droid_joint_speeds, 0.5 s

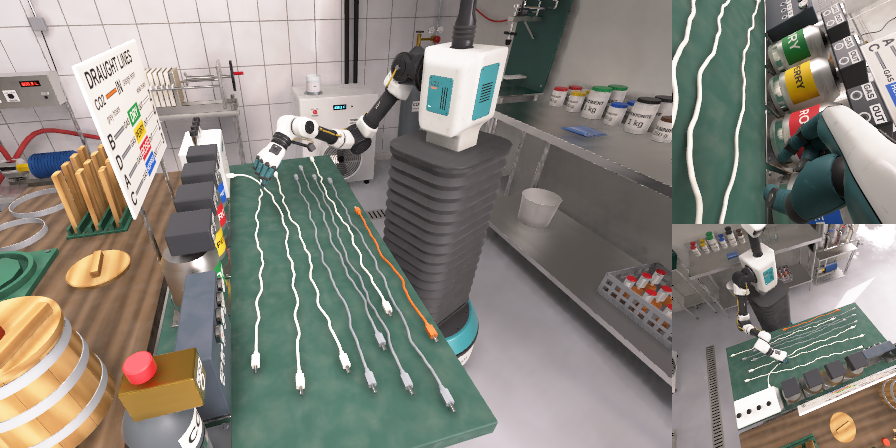R joints 13 30 109 44 -63 -42, 548 -325 908, 45 -15 -88, 67 71 22, 15, tips 16 26 124, 15 68 126, 7 43 74, -10 40 66, -22 39 60. Torso joints 344. Base. Camera 994 656 1444, -51 -66 -56, -79 61 -1

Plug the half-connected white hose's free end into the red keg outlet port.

[0.00, 0.00, 0.00, 0.00, 0.00, 0.00, 0.84, 0.000, 0.000, 0.000, 0.000, 0.000, 0.000, 0.000, 0.000, 0.000, 0.000, 0.000, 0.000, 0.000, 0.000, 0.000, 0.000, 0.047, 0.157, -0.006]
